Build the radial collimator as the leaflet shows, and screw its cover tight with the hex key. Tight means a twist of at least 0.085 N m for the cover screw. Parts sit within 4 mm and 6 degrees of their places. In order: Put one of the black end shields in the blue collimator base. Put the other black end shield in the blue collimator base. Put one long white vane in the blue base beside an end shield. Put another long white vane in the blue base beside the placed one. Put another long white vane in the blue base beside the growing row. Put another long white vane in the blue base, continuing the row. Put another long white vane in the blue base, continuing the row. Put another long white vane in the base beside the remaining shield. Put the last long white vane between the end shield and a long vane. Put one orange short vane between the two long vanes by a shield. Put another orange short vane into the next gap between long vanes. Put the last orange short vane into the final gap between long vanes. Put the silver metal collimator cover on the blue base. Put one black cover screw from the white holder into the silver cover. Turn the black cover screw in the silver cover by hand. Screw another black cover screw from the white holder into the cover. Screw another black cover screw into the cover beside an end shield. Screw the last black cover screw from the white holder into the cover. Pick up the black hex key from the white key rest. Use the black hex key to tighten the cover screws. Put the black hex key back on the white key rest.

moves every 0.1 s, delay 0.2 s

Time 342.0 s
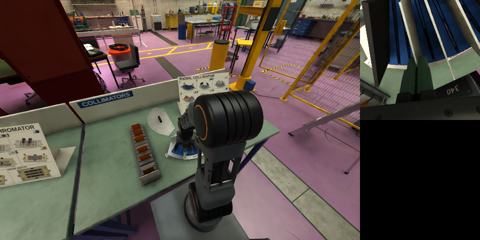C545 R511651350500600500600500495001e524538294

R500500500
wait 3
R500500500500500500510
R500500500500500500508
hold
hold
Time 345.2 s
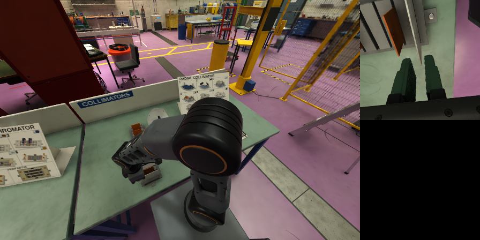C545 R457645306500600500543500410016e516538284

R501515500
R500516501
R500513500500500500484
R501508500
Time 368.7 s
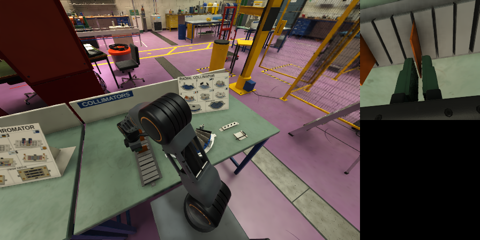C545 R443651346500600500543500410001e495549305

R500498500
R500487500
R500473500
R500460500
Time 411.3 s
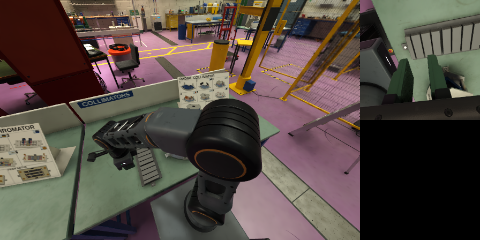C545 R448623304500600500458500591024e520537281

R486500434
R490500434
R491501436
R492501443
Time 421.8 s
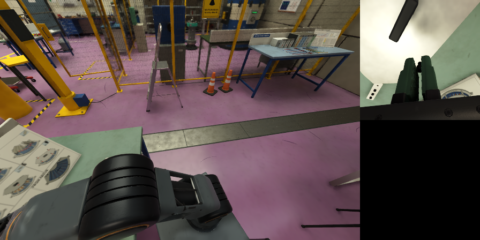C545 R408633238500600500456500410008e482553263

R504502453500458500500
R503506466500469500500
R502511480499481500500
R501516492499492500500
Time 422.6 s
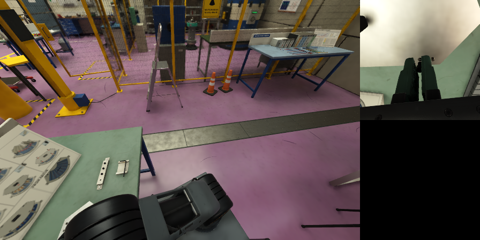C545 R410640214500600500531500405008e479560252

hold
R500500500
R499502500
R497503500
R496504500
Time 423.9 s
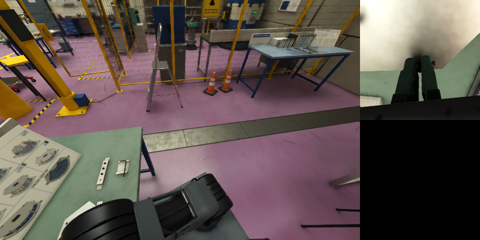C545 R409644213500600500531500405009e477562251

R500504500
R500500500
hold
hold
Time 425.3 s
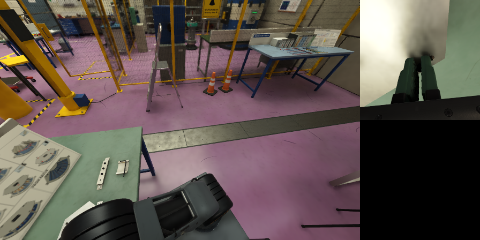C545 R409644213500600500448500414008e477562251

R500500499500552500510
R500500499500532500504
R500500499500512500500
hold
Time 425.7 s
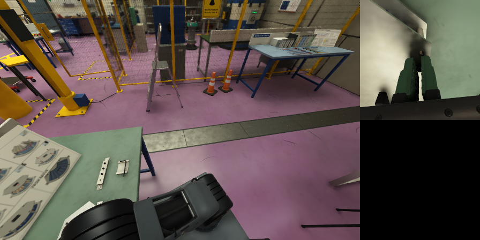C545 R409644213500600500403500475008e477562251

hold
hold
hold
R503502501
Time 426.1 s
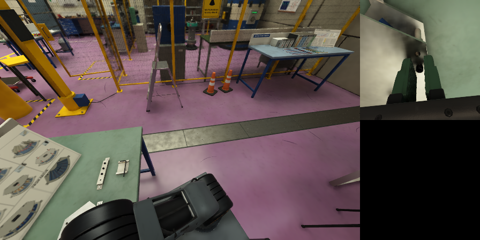C545 R409644213500600500402500480012e477562251

R505503503
R503502508
R500501513
R496501511
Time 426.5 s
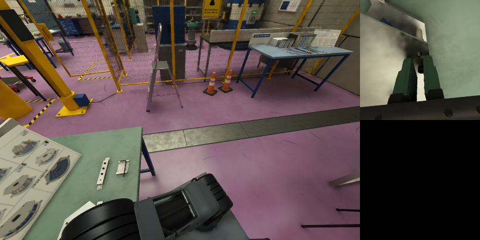C545 R409645214500600500402499479013e478561252

R492500503
R494500493
R498500486
R499500482
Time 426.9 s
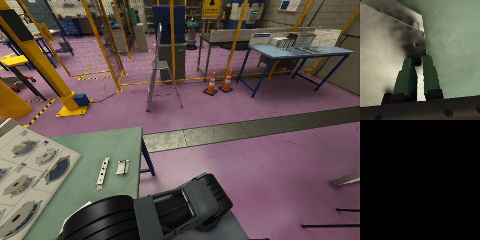C545 R407645216501600500402501479014e476563252

R500499482
R504499489
R507499497
R505499507
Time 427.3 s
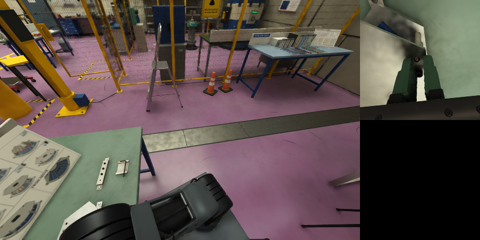C545 R409645210501600500402501479013e476563249

R501499514
R500500519
R499500519
R496500511
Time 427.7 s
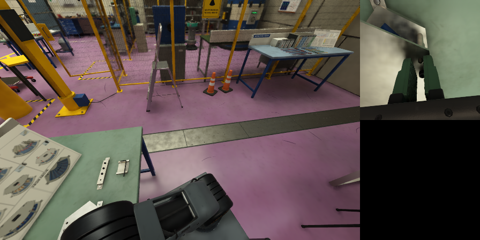C545 R410645213500600499402499479013e478561252

R492500502
R494500493
R498500486
R499500481
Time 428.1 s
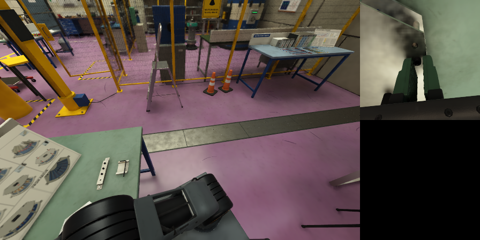C545 R407645216501600500402501479014e475563252

R500499482
R504499489
R507499497
R505499507
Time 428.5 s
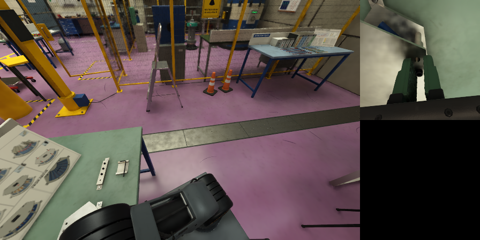C545 R409645210501600501402501479013e476563249

R501499514
R500500519
R499500518
R496500511
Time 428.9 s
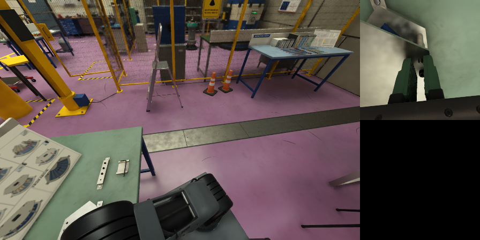C545 R410645213500600499402499479013e478561252

R492500503
R494500493
R498500486
R499500481
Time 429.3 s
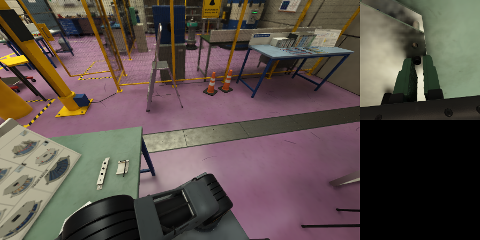C545 R407645216501600500402501479014e476563252

R500500482
R504499489
R507499497
R506500507
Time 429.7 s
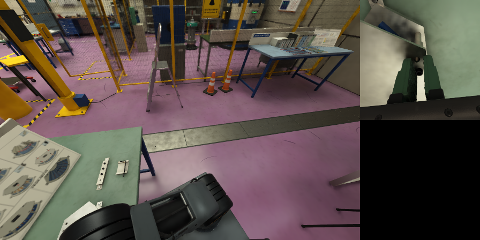C545 R409645210501600501402501479013e476563249

R501500514
R500500519
R499500519
R495500513
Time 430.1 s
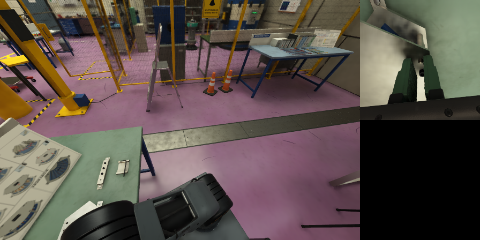C545 R410645213500600499402499479013e478561252

R492500505
R494500494
R498500486500500501500
R499500481
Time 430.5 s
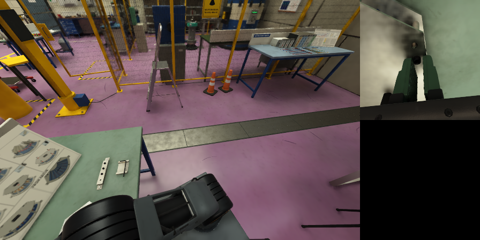C545 R407645216501600500402501479014e476563252

R500499481
R501498487
R502496494
hold
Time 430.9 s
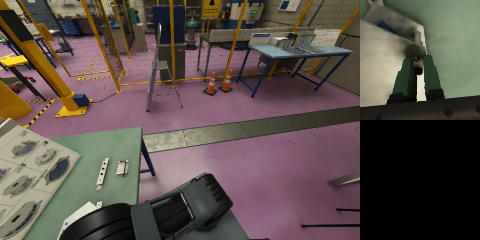C545 R409645210501600501402501479013e476564249

hold
hold
hold
R501491500500508500500
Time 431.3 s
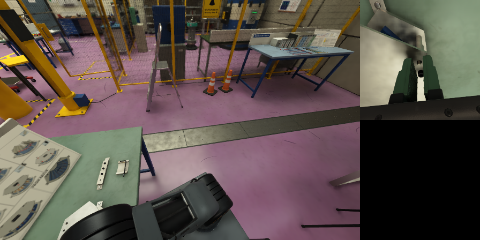C545 R409644210500600500402500479012e477563250

R500484503500518500506
R498484519500524500500
R497489537500527500500
R496493547500528500500
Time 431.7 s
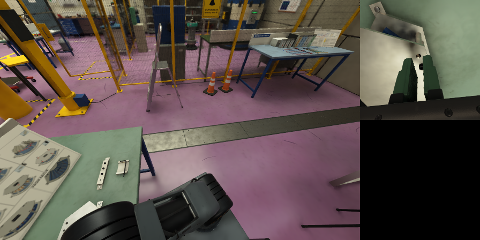C545 R409639213500600500400500501012e478560252

R496496551500527500500
R496497552500527500500
R496497552500526500500
R496497552500526500500
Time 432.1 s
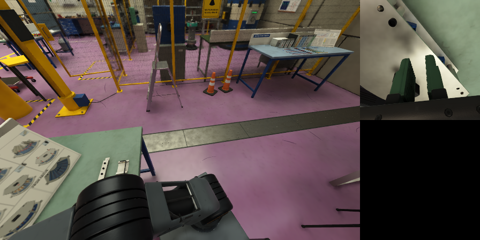C545 R407637234500600500409500542018e481555262

R496498552500526500500
R496499552500526500500
R496500552500527500500
R496503551500526500500
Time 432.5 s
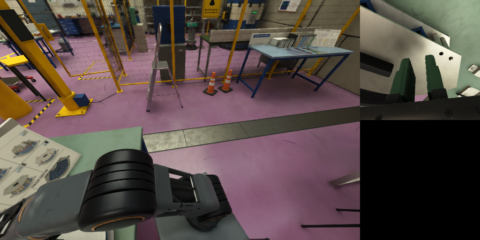C545 R405636257500600500433500574018e481552271

R496508551501525499500
R496512551501525499500
R496513550500525500500
R496514550500525501500
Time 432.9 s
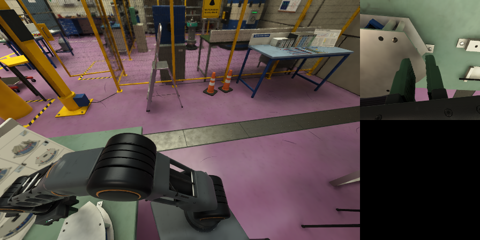C545 R403639279501600500466500594018e479553279

R496515550501524501500
R496516550501524500500
R496516548500524500500
R497520540500521500500
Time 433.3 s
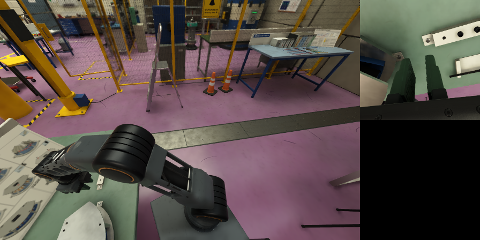C545 R401646301500600500503500600018e475558288

R498524530500516500500
R499524517501509500500
R500522507
R500513502
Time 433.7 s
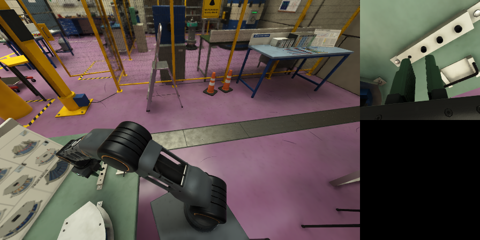C545 R400655314501600500527500596018e471564295

R500504500
hold
hold
R500505500
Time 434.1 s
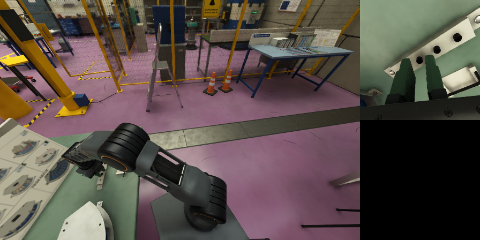C545 R399659315500600500527499596018e469565295

R500510500
R500512500499501500500
R500509500499501501482
R500505500500500501500
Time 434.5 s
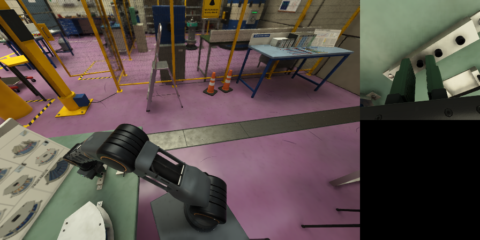C545 R399662315500600500528500596018e468567296

hold
hold
hold
hold
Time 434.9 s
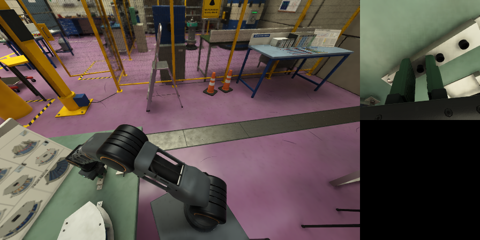C545 R399663315500600500528500596010e468567296

R500497500
R501487500
R501477499500498500500
R502472496500487500500
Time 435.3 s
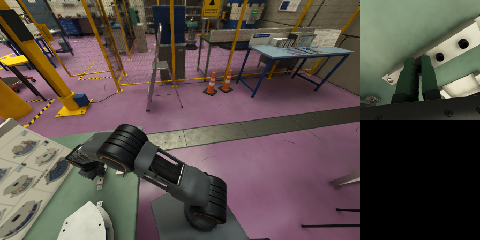C545 R400661315500600500528500596009e469566296

R503472491500474499500
R505470487500463499500
R507467484500455500500
R508468482500451500500
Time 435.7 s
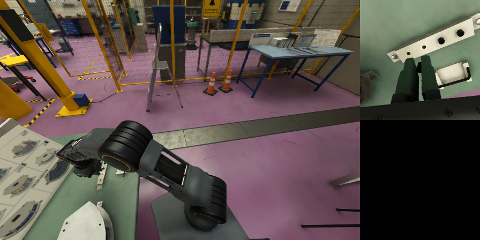C545 R401649311500600500493500600009e474560293

R509471479501450499500
R511476473501451499500
R514480466500451500500
R517487459500452500500
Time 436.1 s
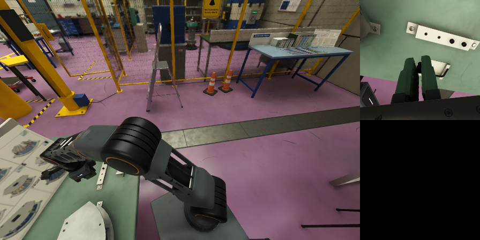C545 R405636302500600500427500569009e482552288

R519494454500453499500
R520499451500453499500
R520500451500454499500
R521500450500455500500
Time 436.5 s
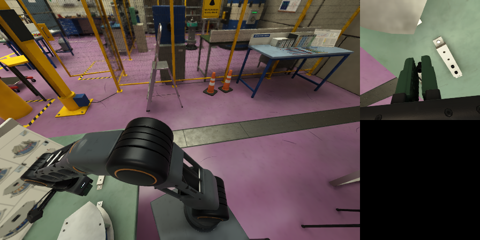C545 R413633283500600500400500504009e490546280

R521500450499455500500
R521500451499455499500
R520500451500455499500
R520500450500454500500
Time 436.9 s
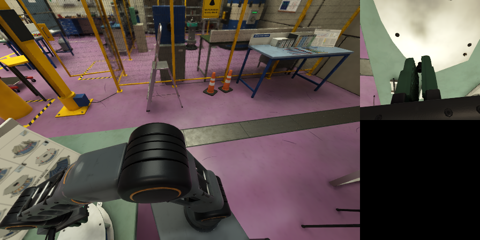C545 R423633261500600500420500440009e496543274

R521500450500454500500
R521500451500455500500
R520500451499455499500
R519500452499457499500
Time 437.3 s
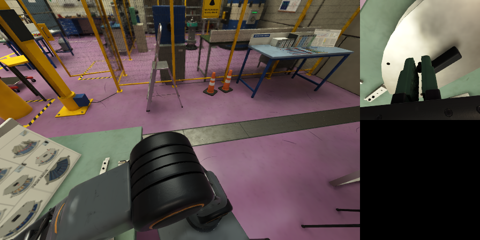C545 R432633240500600501477501403009e501542268

R517501456500461500500
R513506469500471500500
R507512482499483500500
R502516492499493500500
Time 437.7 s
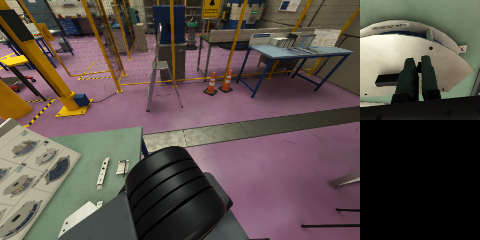C545 R440634222500600501533501406009e502543262

R501517497500498500500
R500511499
hold
hold
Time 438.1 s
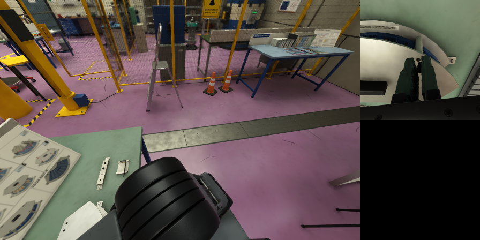C545 R440640220500600500539500408009e499544260

hold
R500501501
R498503501
R497504500
R497503500
R497503501
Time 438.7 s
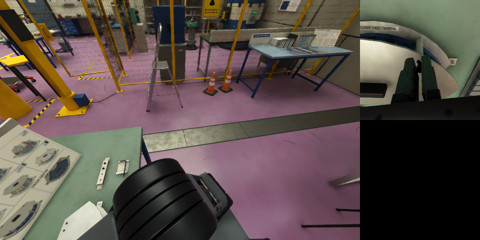C545 R440641220500600500539500408009e498545259

R498504501
R499504500
R500504500
R500504500
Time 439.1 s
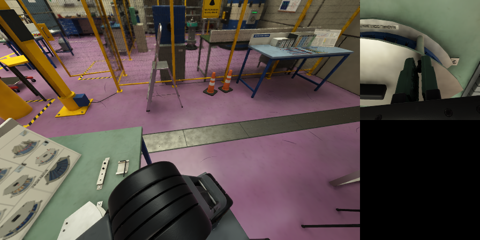C545 R439642220500600500539500408009e497546259

R500504500
R500504500
R499503500
R499504500
